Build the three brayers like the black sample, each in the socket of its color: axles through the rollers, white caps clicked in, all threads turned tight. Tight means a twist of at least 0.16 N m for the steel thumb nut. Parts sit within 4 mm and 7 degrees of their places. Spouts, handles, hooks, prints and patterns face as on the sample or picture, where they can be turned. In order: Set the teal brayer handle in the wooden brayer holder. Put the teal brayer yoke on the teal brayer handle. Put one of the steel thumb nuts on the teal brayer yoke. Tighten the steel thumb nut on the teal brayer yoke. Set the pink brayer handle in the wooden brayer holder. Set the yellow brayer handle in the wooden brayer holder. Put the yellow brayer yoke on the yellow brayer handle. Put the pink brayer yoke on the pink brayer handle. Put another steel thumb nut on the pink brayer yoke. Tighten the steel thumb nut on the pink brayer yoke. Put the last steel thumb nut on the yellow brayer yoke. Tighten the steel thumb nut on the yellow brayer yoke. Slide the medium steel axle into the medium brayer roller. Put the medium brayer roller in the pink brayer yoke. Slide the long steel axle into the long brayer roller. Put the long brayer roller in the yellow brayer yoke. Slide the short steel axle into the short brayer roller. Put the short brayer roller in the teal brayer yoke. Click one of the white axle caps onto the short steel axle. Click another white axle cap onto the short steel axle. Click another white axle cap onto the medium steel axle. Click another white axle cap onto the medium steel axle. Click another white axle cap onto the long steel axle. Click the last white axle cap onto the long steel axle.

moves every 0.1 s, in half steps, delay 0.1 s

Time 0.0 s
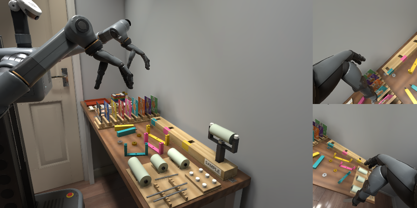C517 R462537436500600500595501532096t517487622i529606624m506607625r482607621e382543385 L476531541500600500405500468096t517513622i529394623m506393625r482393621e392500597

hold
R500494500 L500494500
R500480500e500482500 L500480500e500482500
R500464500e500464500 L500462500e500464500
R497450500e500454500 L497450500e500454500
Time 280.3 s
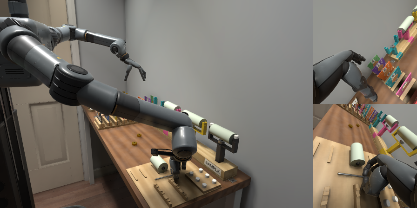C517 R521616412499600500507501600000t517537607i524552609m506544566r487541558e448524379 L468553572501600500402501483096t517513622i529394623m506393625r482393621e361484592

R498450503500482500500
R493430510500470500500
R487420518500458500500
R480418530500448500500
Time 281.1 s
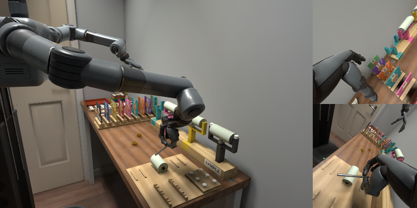C517 R512589424500600499447500585000t517537607i524552609m506544564r487542557e451512376 L468553572501600501402501483096t517513622i529394623m506393625r482393621e361484592

R446484574499444502500
R446504574500444500500
R447520576502444501500
R451540568500444503500
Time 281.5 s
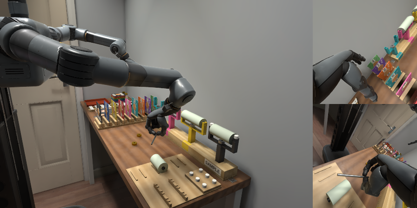C517 R501589440500600500417500556000t517537607i524552609m506544564r487542557e454514383 L468553572501600501402501483096t517513622i529394623m506393625r482393621e361484592

R456556560499444502500
R466570547500444500500e515532568
R474578536500444500500e511532573
R484574523500454500500
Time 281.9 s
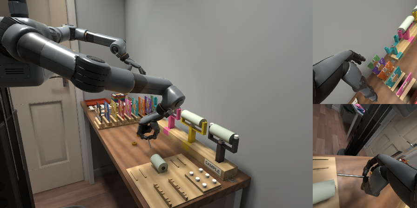C517 R493603450499600500402499517000t517537607i524552609m506544564r487542557e457521397 L468553572501600501402501483096t517513622i529394623m506393625r482393621e361484592

R491566513500464500500
R496544505501478498500
R497524500501490498500
R498510499
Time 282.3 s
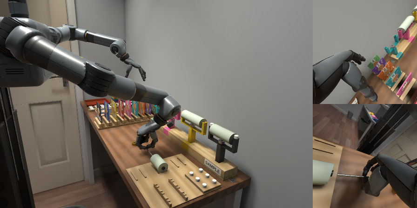C517 R491613452499600500400499499000t517537607i524552609m506544564r487542557e457526406 L468553572501600500402501483096t517513622i529394623m506393625r482393621e361484592

hold
R500500500498500499500
hold
Rt502504499m500501499r500501499
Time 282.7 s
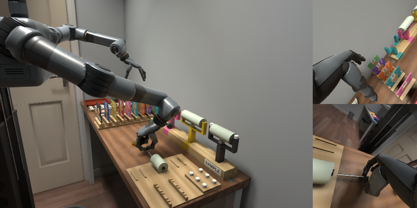C517 R491614452500600499400500499000t517537607i524552609m506544564r487542557e457527406 L468553572501600500402501483096t517513622i529394623m506393625r482393621e361484592

R501498498494502495500
R502498497486502492500
R501498498488502493500
hold
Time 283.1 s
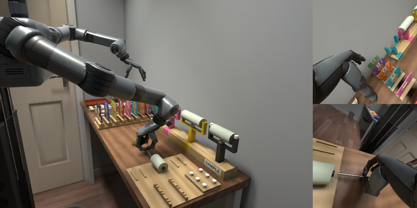C517 R492613451503600492400503500000t518537607i524553609m506545563r486543556e457526406 L468553572501600501402501483096t517513622i529394623m506393625r482393621e361484592

hold
hold
R498498499497494500500
R498498499494488498500
R499500502495490496500
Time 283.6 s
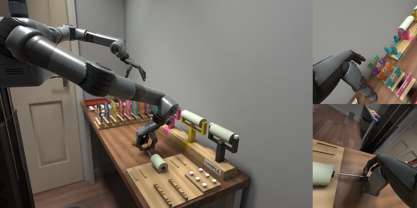C517 R492613451504599491400504497000t518537607i524553609m506545563r486543556e457526407 L468553572501600501402501483096t517513622i529394623m506393625r482393621e361484592

hold
hold
hold
R501500496498500499500
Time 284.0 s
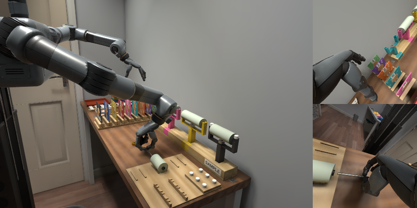C517 R492613451506599489400505494000t518537607i524553609m506545563r486543556e457526407 L468553572501600500402501483096t517513622i529394623m506393625r482393621e361484592

R503498492496500499500
R505498489496500499500
R505500489
R504500488
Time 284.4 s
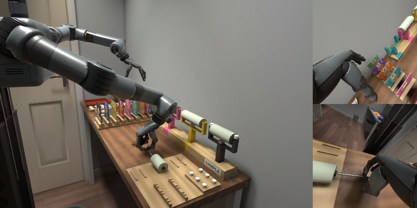C517 R493613449506599487400506494000t518537607i524553609m506545563r486543556e457525407 L468553572501600500402501483096t517513622i529394623m506393625r482393621e361484592

R505500489
hold
hold
hold
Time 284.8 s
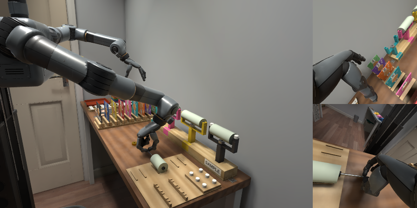C517 R493613448506599487400505494000t518537607i524553609m506545563r486543556e457525407 L468553572501600501402501483096t517513622i529394623m506393625r482393621e361484592

R503500492
R506500485
R510500475
R514500471
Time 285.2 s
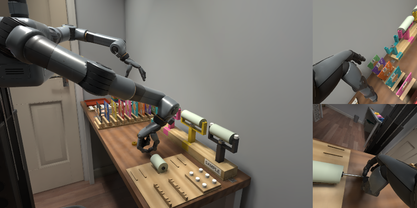C517 R495613445506599487400505494000t518537607i524553609m506545563r486543556e457525406 L468553572501600500402501483096t517513622i529394623m506393625r482393621e361484592

R516500467
R515500469e503490492
R513500475
R511498481
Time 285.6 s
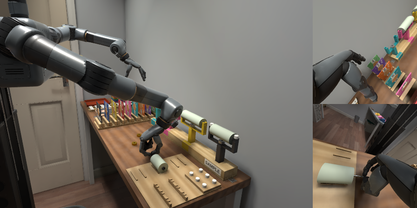C517 R498613439506599487400506494000t518537607i524553609m506545563r486543556e458524404 L468553572501600500402501483096t517513622i529394623m506393625r482393621e361484592

R505500489
R501500496
hold
hold
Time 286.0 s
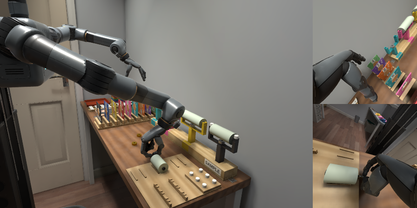C517 R499613437506599487400506494000t518537607i524553609m506545563r486543556e458524404 L468553572501600501402501483096t517513622i529394623m506393625r482393621e361484592

Rt501503499i500496497
Rt500501500i500499499
Rt500499500i500501500
Rt500498500i500501500
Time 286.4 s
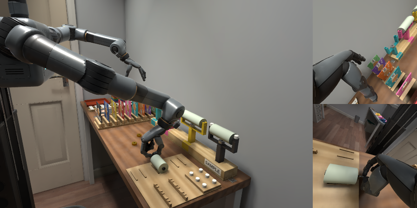C517 R499613437506599487400506494000t517537608i524553609m506545563r486543556e458524404 L468553572501600501402501483096t517513622i529394623m506393625r482393621e361484592

Rt500497500i500502500
Rt500497500i500503500
Rt500494500i501508500m500500502r500499502
Rt500496500m500499506r500499505
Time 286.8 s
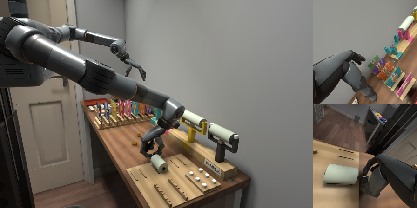C517 R499613437506599487400506494001t517533607i525557609m506545563r486543556e458524404 L468553572501600500402501483096t517513622i529394623m506393625r482393621e361484592

Rm500500506r500498508
Rm500500506r500498507
Ri500501500m500500506r500499505
Rr500500503
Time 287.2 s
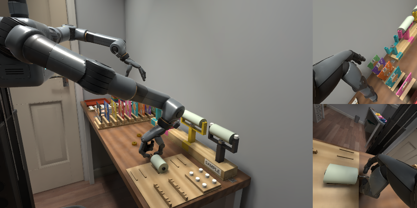C517 R499613437506599487400506494006t517530608i525562609m506544571r487540565e458524404 L468553572501600500402501483096t517513622i529394623m506393625r482393621e361484592

Rm500499504r500500502
hold
R499500502m500500501
R493500512
R487500525
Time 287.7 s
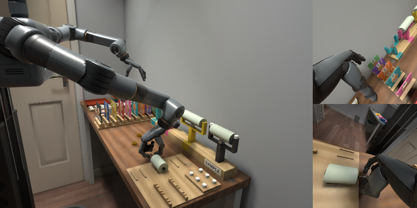C517 R499613438506599487400506494006t517530608i525562609m506544575r487540566e458524404 L468553572501600501402501483096t517513622i529394623m506393625r482393621e361484592

R482498534500498500500
R483498537502494501500
R492500529505484504500
R501502516506474505500
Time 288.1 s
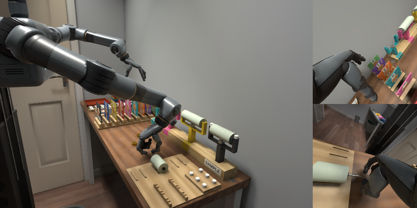C517 R495613445506599488401505490006t517530608i525562609m506544575r487540566e458525407 L468553572501600501402501483096t517513622i529394623m506393625r482393621e361484592

R508502506508468506500
R509502504510466507500
R510502503510466507500
R512502501508468506500
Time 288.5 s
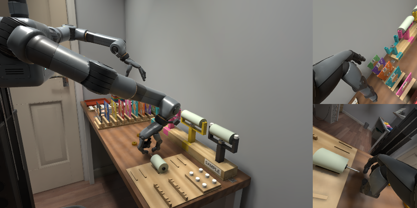C517 R497614447503600496405501468006t517530608i525562609m506544575r487540566e458525412 L468553572501600501402501483096t517513622i529394623m506393625r482393621e361484592

R513500492505478504500
R511500485503488502500
R511500478
R512500477
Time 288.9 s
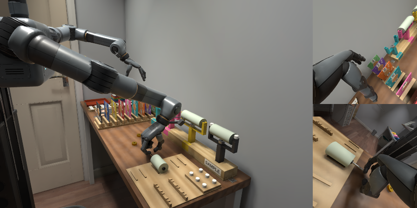C517 R499614445500600500411500454006t517530608i525562609m506544575r487540566e458525413 L468553572501600500402501483096t517513622i529394623m506393625r482393621e361484592

R512500477
R510500480
hold
hold
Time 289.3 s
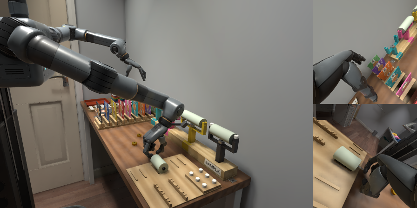C517 R501614441500600500411500455006t517530608i525562609m506544575r487540566e458525412 L468553572501600500402501483096t517513622i529394623m506393625r482393621e361484592

hold
R502500494
R504500491
R507500488
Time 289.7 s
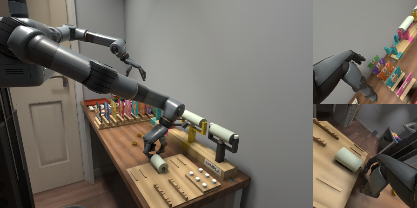C517 R502614440500600500411500455006t517530608i525562609m506544575r487540566e458525411 L468553572501600500402501483096t517513622i529394623m506393625r482393621e361484592

R505498489
hold
hold
R500500500
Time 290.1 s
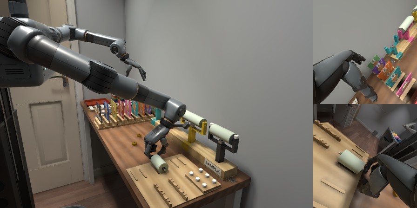C517 R503614438500600500411500455006t517530608i525562609m506544575r487540566e458525411 L468553572501600500402501483096t517513622i529394623m506393625r482393621e361484592

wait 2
R499498502
R496494505
R497486508e505486496
R497478508
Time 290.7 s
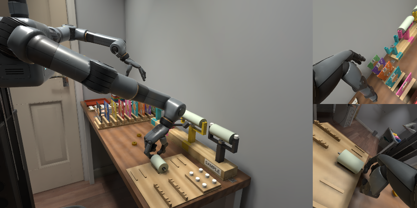C517 R502612439501600500411500455006t517530608i525562609m506544575r487540566e458524410 L468553572501600501402501483096t517513622i529394623m506393625r482393621e361484592

R498470506
R496466505
R498472503
R499482502
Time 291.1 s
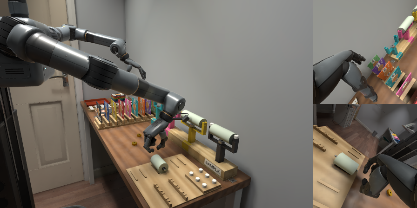C517 R502606440501600500411501455006t517530608i525562609m506544575r487540566e459520407 L468553572501600500402501483096t517513622i529394623m506393625r482393621e361483592

hold
hold
hold
Rt500499501i500501502m500500501
Rt499493508i501510510m500501511
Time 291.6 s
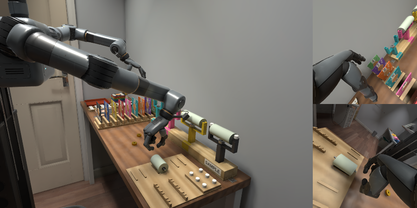C517 R502605440501600500411500455007t517530608i525562609m506544575r487540566e460520407 L468553572501600500402501483096t517513622i529394623m506393625r482393621e361483592

Rt499477515i502527516m500510531
Rt500466514i503537512m500538546
Rt501467508i503532504m500560538
Rt501476500i502517499m500548520
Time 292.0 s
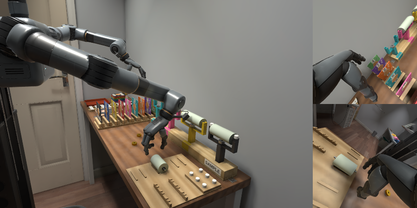C517 R502605440500600500411500455071t517499624i528598625m506575621r487540566e460520407 L468553572501600500402501483096t517513622i529394623m506393625r482393621e361483592

Ri501508498m500532503
hold
hold
hold
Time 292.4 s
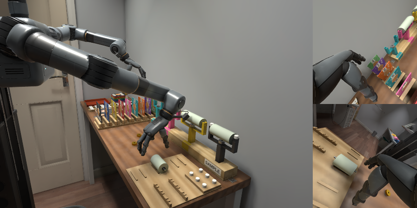C517 R502605440500600500411500455096t517487622i529606623m506606625r487540566e460520407 L468553572501600500402501483096t517513622i529394623m506393625r482393621e361483592

R500496500500508500500t500511502i499490502m500494500
R500494500500518500500m500489500
R501492496500530500500i499491501m500488500
R502490494500542500500t500505500i500495500m500495500
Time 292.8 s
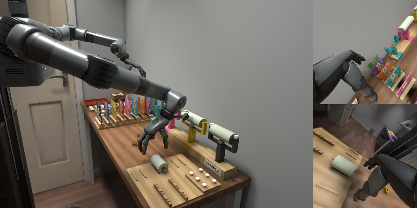C517 R502604440501600499406500466083t517498624i528597625m506597624r487540566e459520406 L468553572501600500402501483096t517513622i529394623m506393625r482393621e361483592

R502486494500550500500t500503500i500496500m500495500
R502486494500554500500t499500500i500499500m500499500
R501486491500554500500t500505500i500497500m500495500r500500499
R501486488502554501500t500501500i500499500m500499500r500500501e495488459
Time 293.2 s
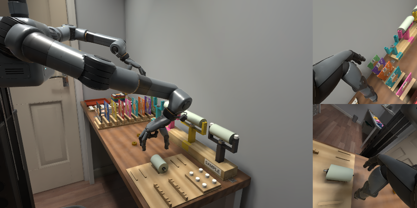C517 R502601439500600499400500504077t517500624i528593625m506593625r487540566e458520400 L468553572501600500402501483096t517513622i529394623m506393625r482393621e361483592

R504486488503554500500t500506500i500498500m500498500r500500499
R504486488500554500500t500499500m500501500r500500501
R501488488500554500500
R502488487502554501500
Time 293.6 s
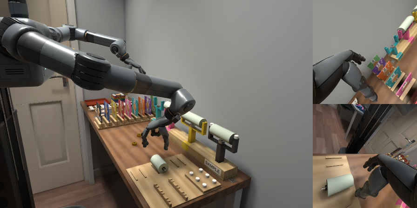C517 R503598436500600499410501543073t517502624i528592625m506592625r487540567e456518390 L468553572501600500402501483096t517513622i529394623m506393625r482393621e360484592

R502488487502554501500
R504488488500554500500
R502490487500554500500i500501500e476482448
R503492485501554498500
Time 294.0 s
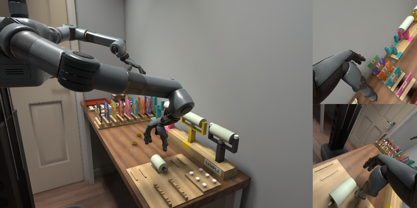C517 R503596434500600499434501575074t517502624i528592625m506592625r487540567e452515379 L468553572501600500402501483096t517513622i529394623m506393625r482393621e360484592

R503492485501554498500
R503492485502554501500
R503492485502554501500
R503494485500556500500
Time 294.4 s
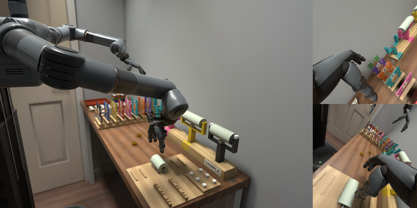C517 R504594431499600499470501595075t517502624i528592625m506592625r487540567e446512369 L468553572501600500402501483096t517513622i529394623m506393625r482393621e361484592

R505496484500554500500e471472462
R505496484501554498500e473470466
R503498485501554498500e474468468
R502502484500554500500
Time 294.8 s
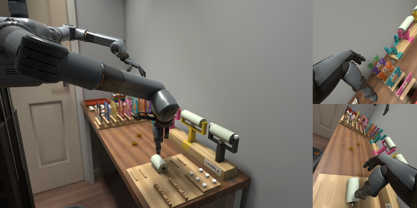C517 R505594427499600499510501599075t517501624i528592625m506592625r487540567e440506361 L468553572501600500402501483096t517513622i529394623m506393625r482393621e361484592

R505506484500554500500
R505510486500556500500
R504512488500556500500
R501512491502554501500e481500486
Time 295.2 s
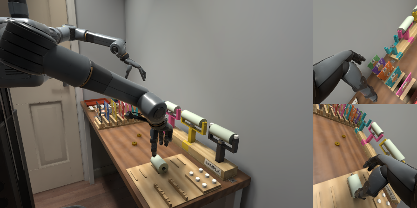C517 R506596424499600499549502587075t517501624i528592625m506592625r487540567e436501357 L468553572501600500402501483096t517513622i529394623m506393625r482393621e360484592

R499514494503554500500e475524484
R500516497501554498500e467546484
R500516500501552498500e471552489
R502514497500550500500
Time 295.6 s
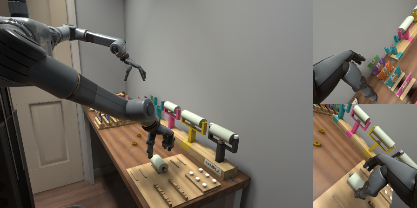C517 R506599424498600500578501562075t517501624i528592625m506592625r487540567e430508354 L468553572501600500402501483096t517513622i529394623m506393625r482393621e361483592

R502510497500538500500
R503506500501524498500
R502504501500512497500
R500502500
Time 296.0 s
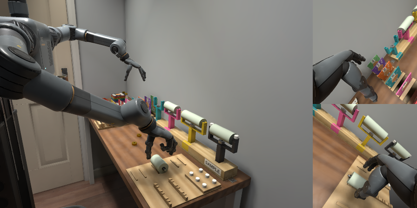C517 R507600423499600501589500545075t517501624i528592625m506592625r487540567e427514354 L468553572501600500402501483096t517513622i529394623m506393625r482393621e361483592

hold
hold
R500506500t500501500i500498500m500497500
R500514500t500503500i500496500m500495500
R500524500i500496500m500495500
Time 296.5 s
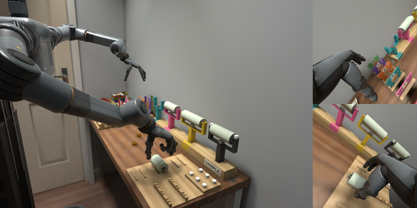C517 R506601423499600500589500545073t517502624i528592625m506591625r487540567e427515354 L468553572501600500402501483096t517513622i529394623m506393625r482393621e361483592

R500530500502498501500t500503500i500496500m500495500
R501532498t500503500i500496500m500495500
R500530500500498500500t500503500i500495500m500495500
R498522499t500503500i500495500m500495500
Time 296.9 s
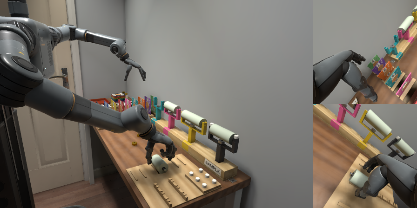C517 R507608423499600501589501546064t517505624i527586625m506585625r487540567e427520356 L468553572501600501402501483096t517513622i529394623m506393625r482393621e361483592

R499514502t500503500i500495500m500495500
Rt500504500i500495500m500495500
Ri500495500m500495500
Rt500504500i500495500m500495500
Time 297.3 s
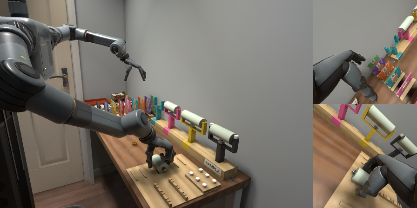C517 R506610423499600501589501546054t517509624i527580625m506579625r487540567e427521356 L468553572501600501402501483096t517513622i529394623m506393625r482393621e361483592

Rt499504500i500495500m500495500
Rt499504500i500495500m500495500
Rt500504500i500495500m500495500
Rt500504500i499495500m500499500
